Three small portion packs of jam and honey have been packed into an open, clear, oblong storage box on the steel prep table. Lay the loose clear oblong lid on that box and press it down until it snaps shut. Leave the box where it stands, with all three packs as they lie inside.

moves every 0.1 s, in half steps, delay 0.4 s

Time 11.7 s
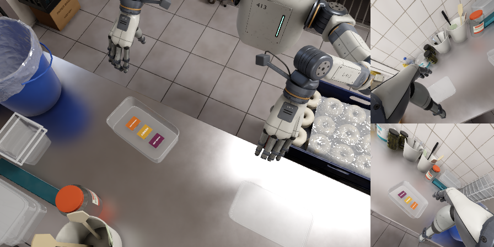C566 R453688391500600499455500411096t515488623i521606624m504606625r487607622l472604602e459684464 L548684320500600501545499589096t515512623i521394624m504394625r487393622l472396602e615671356

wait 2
Li501500500r500511501l500502501
Li502500500m501500500r500542494l502524507
Li502500500m502500500r502563467l506554496
Lr503550448l507560468
Ll505537455
Ll501511465
Ll500500486
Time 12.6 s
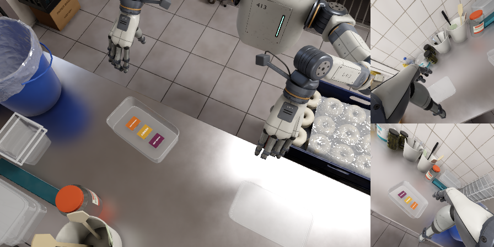C566 R453688391500600499455500411096t515488623i521606624m504606625r487607622l472604602e459684464 L548684320500600501545499589096t515512623i523395624m505394625r488439613l474424609e615671356

Lr500499495l500499494
R492498507500504500500 L502508493
R479498519500508500500 L506522483r500500498
R459494539500518500500 L512546465r500500499
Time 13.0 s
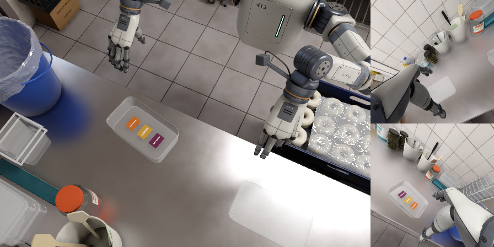C566 R453688391500600499455500411096t515488623i521606624m504606625r487607622l472604602e459684464 L548684320500600501545499589096t515512623i523394624m506394625r490461570l478462563e615671356

R439492558500526500500 L519568450
R426490569500532500500 L521584438
R425490572500532500500 L524588433498500501500
R437492560500526500500 L525592431
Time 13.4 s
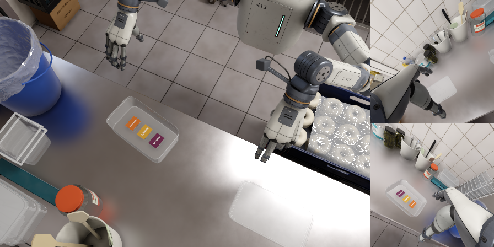C566 R448688395500600499449500414096t515488623i521606624m504606625r487607622l472604602e459684467 L549689316500600501545499589096t515512623i523394624m506394625r490460567l479461560e617674355

R456494542501520502500 L526594428498500501500
R476498522503512501500 L524592429e506538498
R490500508 L525592431e498532501
R498500501500500500500 L522590436498500501500
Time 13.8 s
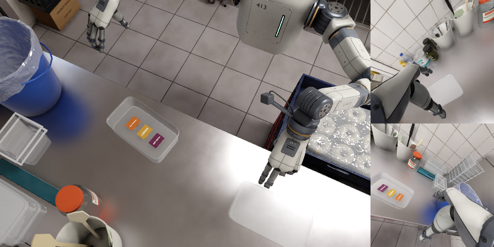C566 R433686410501600499431499428096t515488623i521606624m504606625r487607622l472604602e460684475 L554708302500600501545499589096t515512623i523394624m506394625r490460566l479461560e621684354

L519588443
L514586454496500501500
L510582464
L507576474
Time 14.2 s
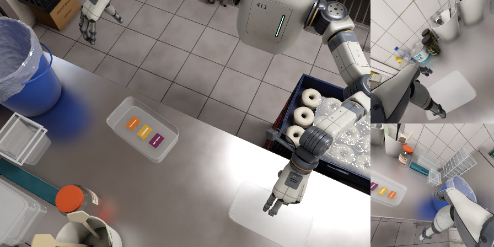C566 R430685413500600500427500431096t515488623i521606624m504606625r487607622l472604602e461684476 L559726288500600500545499589096t515512623i523394624m506394625r490460566l479461560e621690354

L505570479
L504558481
L503540486
L502520493
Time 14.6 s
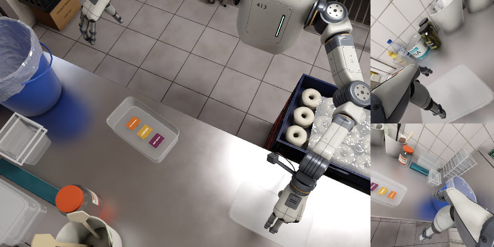C566 R430685412500600499427500431096t515488623i521606624m504606625r487607622l472604602e461684476 L563747278500600499545501589096t515512623i523394624m506394625r490460566l479461560e615699354

hold
L500502500
hold
hold
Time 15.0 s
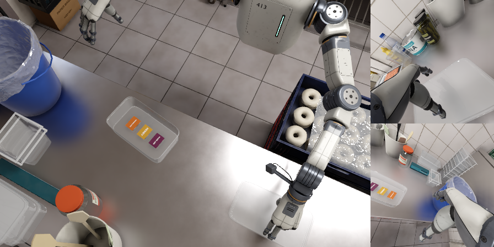C566 R430685412500600499427500431096t515488623i521606624m504606625r487607622l472604602e461684476 L564756276500600499545501589096t515512623i523394624m506394625r490460566l479461560e611703355

L500512500
L499530503
L497540503
L498538501
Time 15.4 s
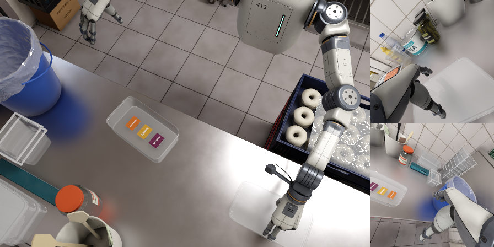C566 R430685412500600499427500431096t515488623i521606624m504606625r487607622l472604602e461684476 L564757276500600499545501589096t515512623i523394624m506394625r490460566l479461560e610703355

L500532500
L500522500
L501522502
L501522504504500499500m501498501
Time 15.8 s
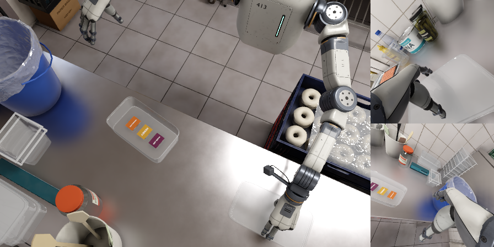C566 R430685412500600499427500431096t515488623i521606624m504606625r487607622l472604602e461684476 L564763276500600499545501589096t515512623i523394624m506394625r490460566l479461560e609705355

L502522512t500497501m501497501
L504520522t501496501
L503520542m501497500
L506522560m501500500
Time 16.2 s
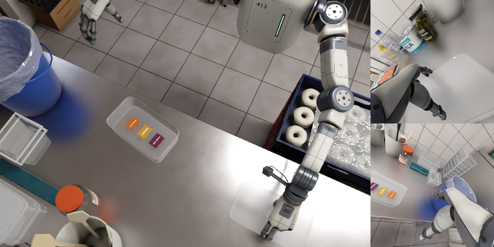C566 R430685413500600499427499431096t515488623i521606624m504606625r487607622l472604602e461684476 L563764275499600497545503589096t515515622i523394624m506396625r490460566l479461560e607707356

L507522574t505501500
L507522579m501502500
L505522581t506502500m501503500
L506522583t506502500
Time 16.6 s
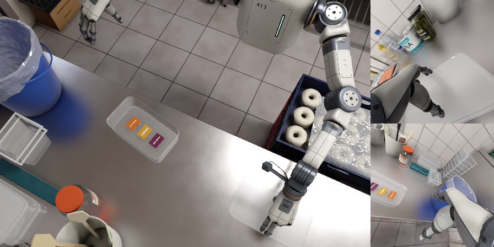C566 R430685413500600499427500431096t515488623i521606624m504606625r487607622l472604602e461684476 L563764281499600498545502589096t512510623i523394624m506391625r490460566l479461560e614707356

L506522583t506502500m500503501
L505522581m500503501
L506522583t505502499m500504501
L506522583t505502499m500504501
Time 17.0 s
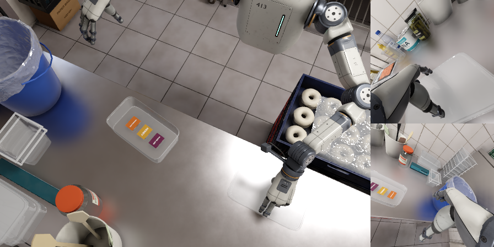C566 R430685413500600499427500431096t515488623i521606624m504606625r487607622l472604602e461684476 L564764297499600498545502589096t513511623i523394624m507392625r490460566l479461560e628709359

L505522581t506502499
L505522580t502502499m499504501
L506522566t501502499
L506520549t504502499m500505501
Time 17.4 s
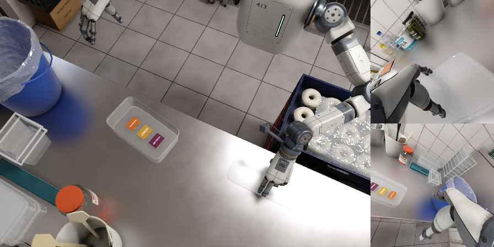C566 R430685413500600499427500431096t515488623i521606624m504606625r487607622l472604602e461684476 L565764315499600498545503589096t515511623i523394624m507392625r490460566l479461560e639710364

L505520530t501502499
Lt505503499m501505502
Lt500502499
L504520509t499502499m501505502
